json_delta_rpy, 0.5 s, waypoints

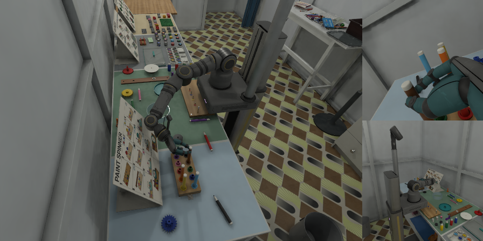R 361 450 130, -91 27 -31, 27 96 3, 1, tips 18 30 104, 18 50 105, 6 38 53. Base. Camera 524 905 858, -17 -65 -74, -98 20 5

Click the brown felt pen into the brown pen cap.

{"arm": {"position": {"x": -0.7, "y": 0.2, "z": 5.4}, "rotation": {"roll": -0.3, "pitch": -0.2, "yaw": 0.1}, "grip": 0.00, "thumb": {"thumb_x": -2.7, "thumb_y": 26.9, "thumb_z": -13.5}, "index": {"index_x": 0.7, "index_y": -27.6, "index_z": -15.5}, "middle": {"middle_x": 0.0, "middle_y": 0.1, "middle_z": 0.0}}}
